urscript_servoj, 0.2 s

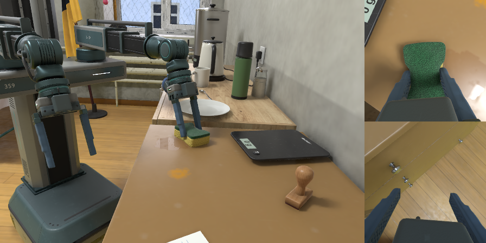R joints 7 42 72 0 -63 0, 666 -247 27, 44 -6 -89, -13 -99 0, 80. L joints -8 92 122 3 -65 -6, 758 63 24, 42 -10 -90, -23 -97 0, 45. Torso joints 551. Camera 1181 -469 320, -61 70 -37, 75 66 4
servoj([0.1227, 0.042, 0.072, -0.0018, -1.1049, 0.0042]) # right
rq_move(0) # right
servoj([-0.1351, 0.092, 0.122, 0.0491, -1.1305, -0.1109]) # left
rq_move(111) # left
set_torso([0.551])

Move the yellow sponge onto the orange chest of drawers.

servoj([0.1225, 0.042, 0.072, -0.0022, -1.1039, 0.0047]) # right
servoj([-0.1112, 0.093, 0.123, 0.0530, -1.1332, -0.1347]) # left
rq_move(118) # left
